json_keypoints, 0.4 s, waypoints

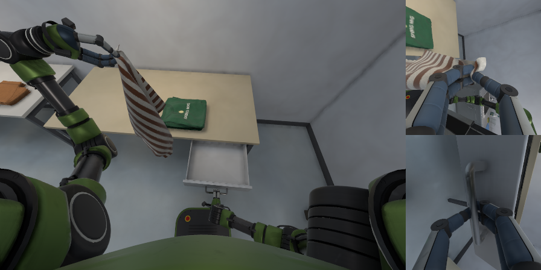R 290 -87 711, 81 -9 -58, 57 -6 82, 0, tips 0 -2 142, 12 1 144, -12 1 144. L 555 278 1471, 29 -83 -47, -20 -53 82, 0, tips 0 5 142, 12 -7 144, -12 -6 143. Base. Head 0 57. Camera 104 1 1714, 54 0 -84, 0 -100 0
{"right": {"points": [192.6, -76.3, 780.4, 284.3, -86.5, 703.1, 295.7, -87.7, 719.4], "thumb": [0.0, -2.1, 141.7], "index": [11.5, 0.6, 143.8], "middle": [-11.5, 1.3, 143.7]}, "left": {"points": [520.5, 378.4, 1527.4, 553.0, 273.1, 1478.8, 556.9, 283.8, 1462.3], "thumb": [0.0, 4.6, 141.5], "index": [11.5, -7.1, 144.5], "middle": [-11.5, -5.5, 143.5]}, "base": [0.0, 0.0, 0.000], "head": [0.001, 1.002]}

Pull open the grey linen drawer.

{"right": {"points": [179.5, -73.2, 783.4, 271.1, -82.6, 705.9, 282.6, -84.1, 722.2], "thumb": [0.0, 19.5, 127.8], "index": [11.5, -15.5, 133.8], "middle": [-11.5, -14.6, 134.3]}, "left": {"points": [519.8, 379.1, 1527.5, 552.3, 273.8, 1479.0, 556.3, 284.5, 1462.6], "thumb": [0.0, -16.0, 128.7], "index": [11.5, 10.3, 135.4], "middle": [-11.5, 11.1, 135.1]}, "base": [-0.1, 0.0, 0.000], "head": [-0.001, 1.003]}
